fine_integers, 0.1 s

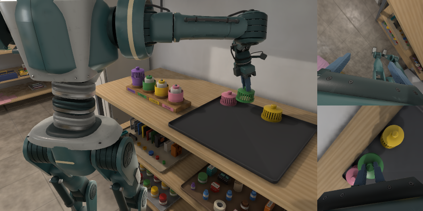R 406 -628 119, 8 -28 -96, -96 -29 0, 21. L 302 284 257, 0 0 -100, 0 -100 0, 110. Base. Camera -576 -379 502, 88 16 -45, 16 -99 -2
40612,-62849,11912,23655,-17574,3477,2070,30201,28430,25713,31416,-9,2,11000,0,0,0

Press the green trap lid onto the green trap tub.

41892,-58016,14413,23648,-17571,3441,0,30212,28441,25697,31418,-11,-1,11000,-10,0,2
